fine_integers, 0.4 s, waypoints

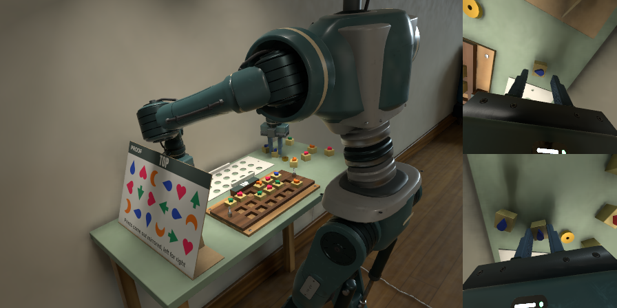R 515 -304 26, 0 0 -100, -95 -32 0, 29. L 536 180 61, 0 0 -100, 99 16 0, 46. Base. Camera -374 764 628, 68 -62 -40, -70 -71 -9
51453,-30434,2644,-25481,18357,-15,2855,53560,18025,6084,20331,23928,-20,4620,0,0,0

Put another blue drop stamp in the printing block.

51385,-30343,5505,-25640,18139,-30,2633,53559,18026,6084,20333,23931,-21,4620,-57,18,-3
